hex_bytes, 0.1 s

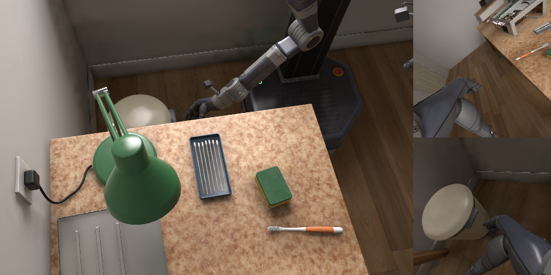R -13 1434 797, -52 58 -63, -37 52 77, 96, tips 15 -12 123, 21 106 124, 4 106 125, -13 107 122, -28 104 102. L 528 825 567, 0 100 0, -25 0 97, 96, tips 15 12 123, 21 -106 124, 4 -106 125, -13 -107 122, -28 -104 102. Camera 1810, 3 89 46, 100 -3 0

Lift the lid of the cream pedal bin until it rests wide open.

83785988C800800800000800800800800800800800800800800800800800800800800800800800800800000800800800800800800800800800800800800800800800
